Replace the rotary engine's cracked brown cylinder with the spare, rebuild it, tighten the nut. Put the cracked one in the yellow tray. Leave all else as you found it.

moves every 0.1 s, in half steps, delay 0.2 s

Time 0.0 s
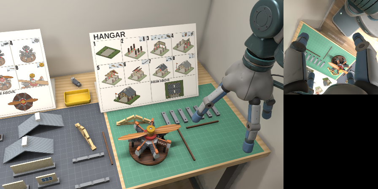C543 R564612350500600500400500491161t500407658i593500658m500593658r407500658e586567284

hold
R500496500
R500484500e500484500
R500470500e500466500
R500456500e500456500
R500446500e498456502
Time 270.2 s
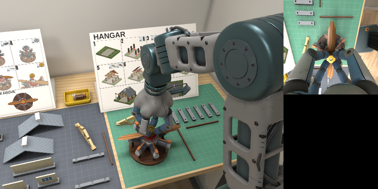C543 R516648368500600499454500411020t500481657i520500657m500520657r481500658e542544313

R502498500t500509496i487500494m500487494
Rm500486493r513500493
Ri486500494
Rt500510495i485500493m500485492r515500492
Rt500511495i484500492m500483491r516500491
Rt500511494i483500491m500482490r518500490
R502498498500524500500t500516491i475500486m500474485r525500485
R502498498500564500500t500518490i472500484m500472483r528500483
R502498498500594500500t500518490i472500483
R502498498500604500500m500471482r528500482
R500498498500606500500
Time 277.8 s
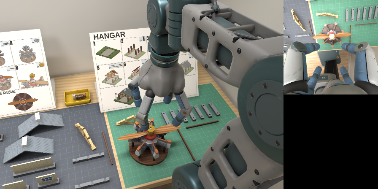C543 R517616355500600500583500444092t500445657i555500658m500555657r445500658e541540288

hold
hold
hold
hold
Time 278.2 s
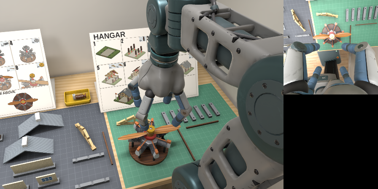C543 R517616355500600500583500444092t500445657i555500658m500555657r445500658e541540288

hold
hold
hold
hold
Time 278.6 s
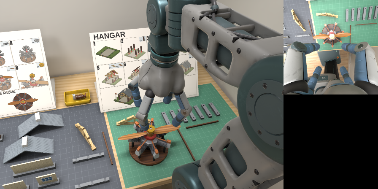C543 R517616355500600500583500444092t500445657i555500658m500555657r445500658e541540288

done
